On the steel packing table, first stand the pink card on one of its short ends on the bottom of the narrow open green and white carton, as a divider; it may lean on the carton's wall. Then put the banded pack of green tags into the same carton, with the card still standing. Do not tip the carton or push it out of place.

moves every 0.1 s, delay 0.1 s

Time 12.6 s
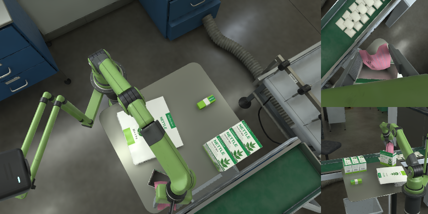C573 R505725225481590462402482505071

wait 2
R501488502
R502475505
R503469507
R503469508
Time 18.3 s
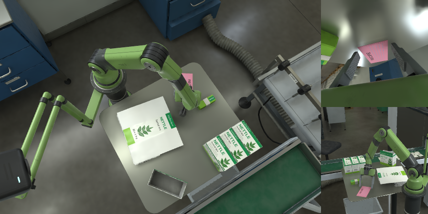C573 R531763350502585553400500503087

R500505501515500499500
R500506501508500500500
R500505500503500500483
hold
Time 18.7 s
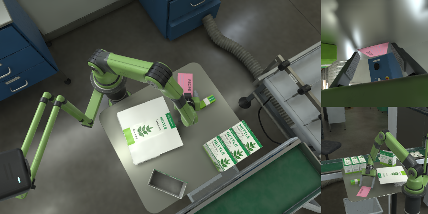C573 R532763350503569572400500504087

hold
hold
hold
hold
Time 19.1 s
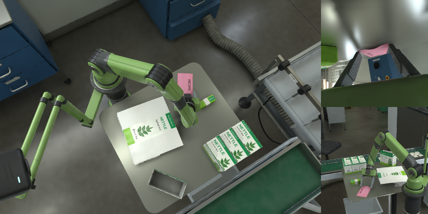C573 R532764350503569573400500504072

hold
hold
R500485500499500500500
R500468499
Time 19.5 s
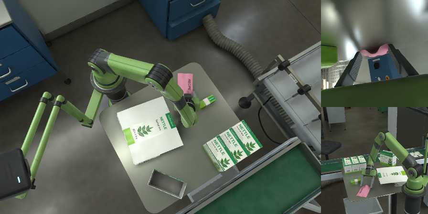C573 R532764350503569572400500504071

R499456495497501500500
R498452489495501501500
R496452481492501502500
R494454473490502503500
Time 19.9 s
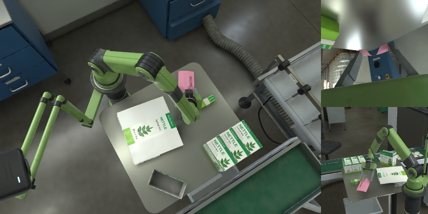C573 R531747348503572569400500505071

R493456465486503503500
R492460459484503503500
R491460456483503504500
R490461455482503505500
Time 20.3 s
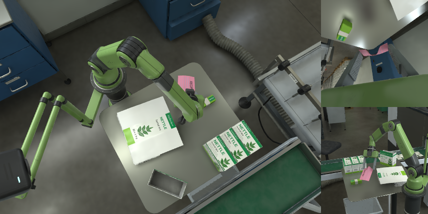C573 R528729334502584554400497509071

R490462454481503504500
R490463452481503504500
R490465449481504504500
R489468447480504505500
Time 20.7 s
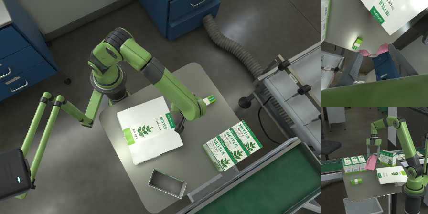C573 R524712314499595530401494515071

R488473445478504505500
R488477443477504505500
R488482441477504505500
R487486438476505505500
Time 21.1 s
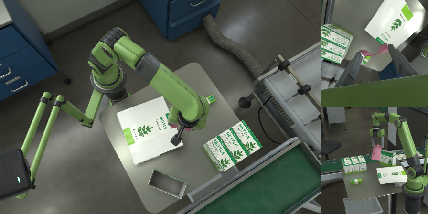C573 R519700291493600500403494523071

R487490438475505505500
R487493438475504506500
R487498438476504506500
R487501441477504505500
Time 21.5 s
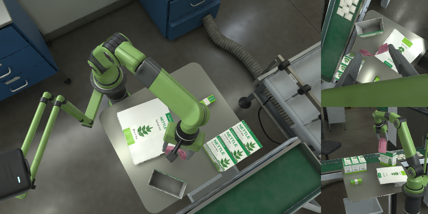C573 R513695265484593466405496532071

R490503453481503504500
R493503467486502503500
R497503482492501501500
hold
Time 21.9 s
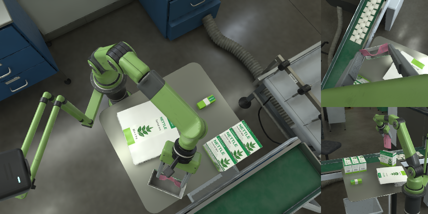C573 R508695245477579444407499538071

hold
hold
hold
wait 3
R499516499
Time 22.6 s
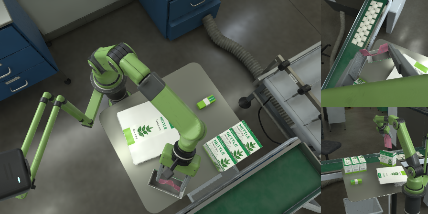C573 R508695244477578442407500538071

R498533498501500500500
R497544497503499500500
R497547496503499499500
R497547495502500499500
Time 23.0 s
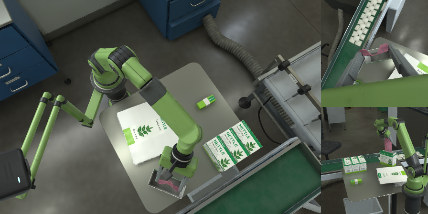C573 R507707243477579443407500537071

R497544495502500499500
R498541495502500499500
R498537495502500499500
R498531496
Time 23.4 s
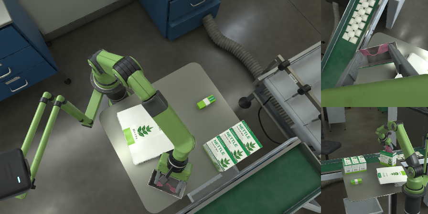C573 R506726241478581446407500537071

R498527496501500499500
R499520497501500499500
R499513499
R500507500
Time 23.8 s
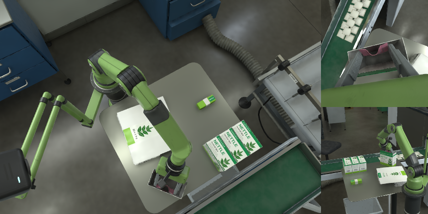C573 R505737239479582447407500537071

hold
R500501500
hold
R500500500501500500512
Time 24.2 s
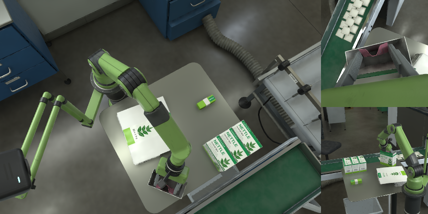C573 R505739239479582447407500537071

hold
R500498501500500500500
hold
hold
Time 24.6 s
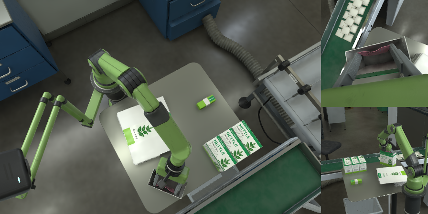C573 R505739239479583448407500537082

hold
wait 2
R503486508
R507472516
R510463522
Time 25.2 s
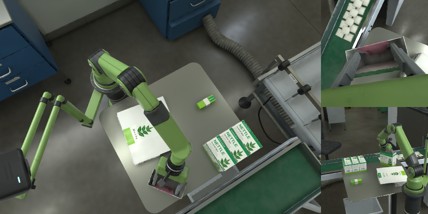C573 R506737241479582448407500537083

R510464527503501498469
R515482540511504491500
R521504552519507484500
R523521557524509480500
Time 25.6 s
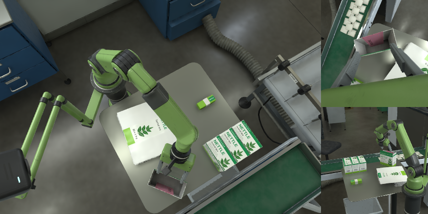C573 R511724253483587453408503539078

R524527558526510478500
R525528558526511478500
R524526556526510478500
R523523552525510479500
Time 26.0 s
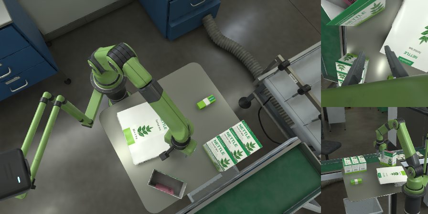C573 R521734277507599487417513555052

R522521549524510480500
R521519546522509481500
R520518544521508482500
R519517543521508482500
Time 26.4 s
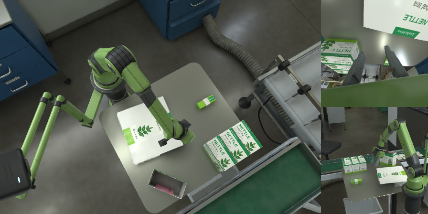C573 R531742299536592517430514570052

R520516543521509482500
R520516544522509481500
R520516544522509481500
R516513536518508484500
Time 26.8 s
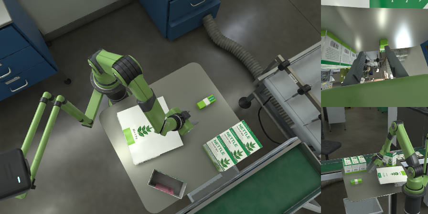C573 R539749318561571537442508581052

R512510526514506488500
R506506513508503493500
hold
hold
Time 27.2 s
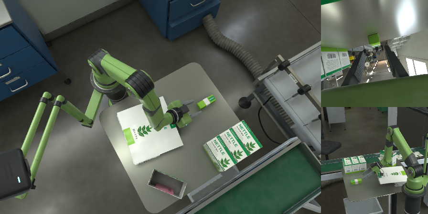C573 R545753329575550543450500587052

hold
hold
hold
R500500501
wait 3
R506513505500500500494
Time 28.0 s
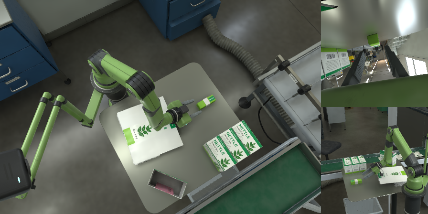C573 R545753329575550543450500587052

R512524509
R513525510
R511519507
R506511504
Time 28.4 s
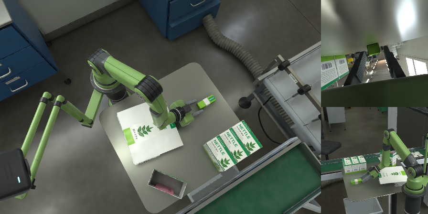C573 R549762332575550543450500587046

hold
hold
R500500500500500500472
hold
hold
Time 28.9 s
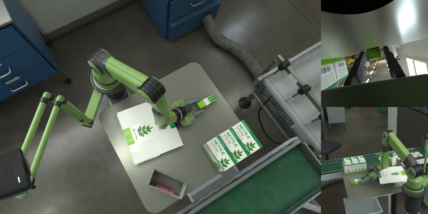C573 R550763333575550543450500587046

hold
hold
hold
hold
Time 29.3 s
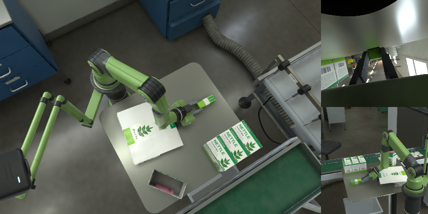C573 R550763333575550543450500587030

hold
R500483499
R499465498499499501500
R496453493497498503500
R492449486494497505500
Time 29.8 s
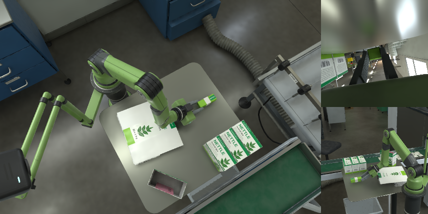C573 R550756332575551543450500587030

R486451475490496509500
R481457467486494512500
R478465461484493514500
R477471458483493515500
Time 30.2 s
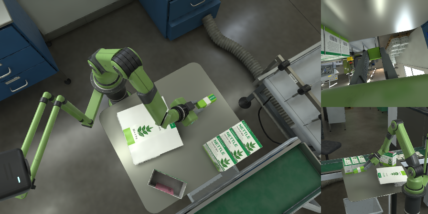C573 R544736323565565539444506583030

R475473455482492516500
R473473451480492517500
R471474447479491518500
R469476443478491519500
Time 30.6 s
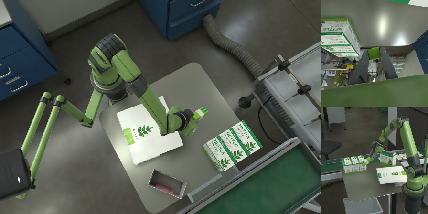C573 R534724304544586525433513573030

R467478440476490521500
R466480439476490521500
R466481437475490522500
R466483436475489522500
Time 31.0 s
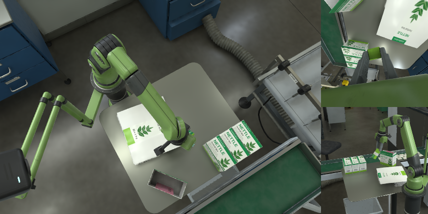C573 R520713279515599497420514558030

R467484438476489522500
R468486440477490521500
R477489454482492516500
R484493468487494511500
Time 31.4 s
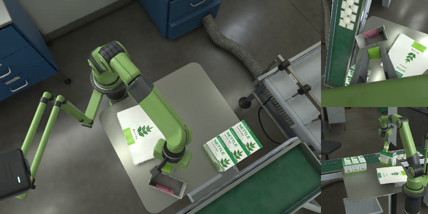C573 R505706253488592464409505542030

R492497483493497506500
hold
hold
hold
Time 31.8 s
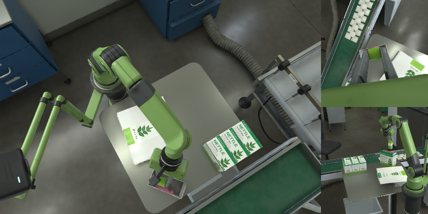C573 R501704244481586452407501537030

hold
hold
R500501500
R500502500
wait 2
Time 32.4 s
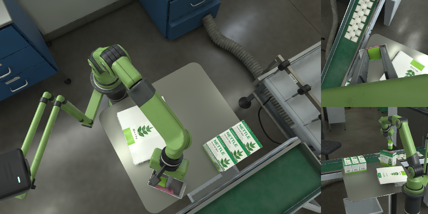C573 R501704245481586452407500537030

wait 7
R500499500
hold
hold
hold
R500515500502500500500
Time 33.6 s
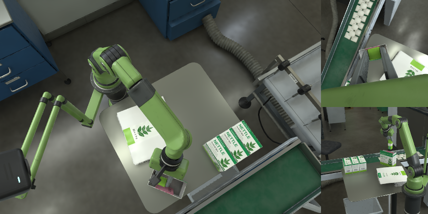C573 R501704245481586452407500537030

R500531500504500499500
R500542500505500498500
R500543500506500497500
R499543500506500498500
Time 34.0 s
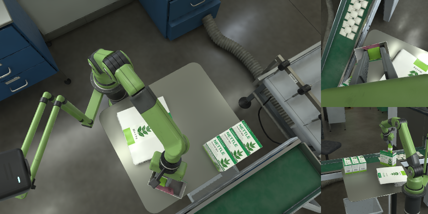C573 R501718245483589457407500537030

R499540499505500498500
R500538499505500498500
R500535498505500498500
R499531498504500498500
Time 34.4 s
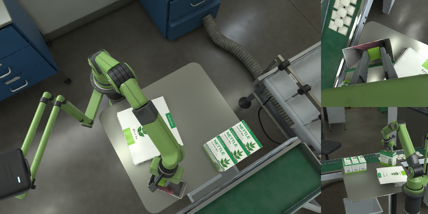C573 R501735244485592465407500537030

R499525498
R500519499501500499500
R500515500
R499508500501500500500
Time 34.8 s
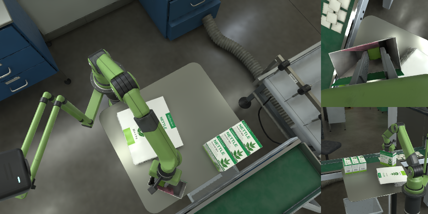C573 R501745243487594467407500537030

hold
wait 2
R501500500500500500512
hold
hold
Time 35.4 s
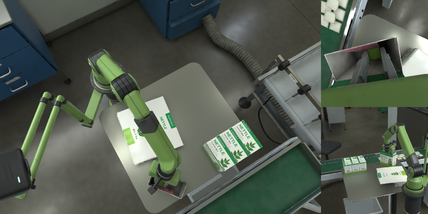C573 R501746243487594468407500537030

hold
hold
hold
R500492503
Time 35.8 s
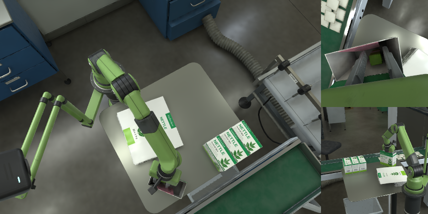C573 R501746243487594468407500537042

R502478507
R504465511
R506458512
R502455518500500500528
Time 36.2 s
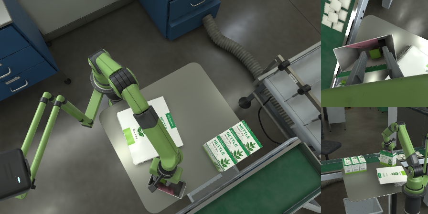C573 R502738246487594468407500537042

R495455525
R487461533
R480468539
R478476537
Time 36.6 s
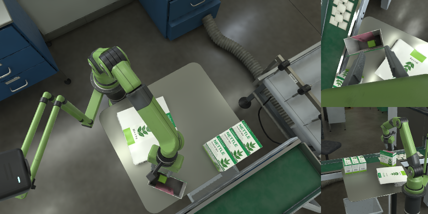C573 R500719256487594468407500537058

R483484527
R490491517
R496497507
hold
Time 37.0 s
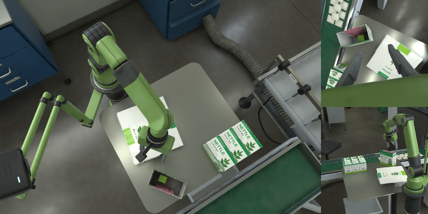C573 R493711268487594468407500537070

R500500500
hold
hold
hold
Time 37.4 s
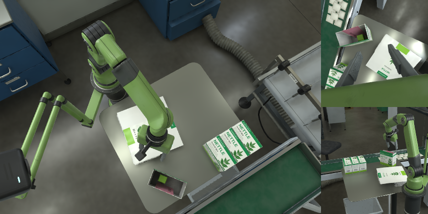C573 R493711269487594468407500537070

hold
hold
hold
hold
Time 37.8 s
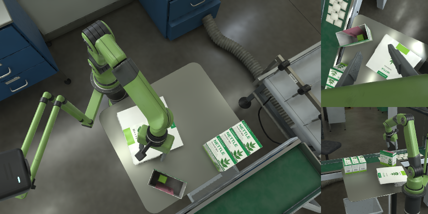C573 R493711269487594468407500537070

done
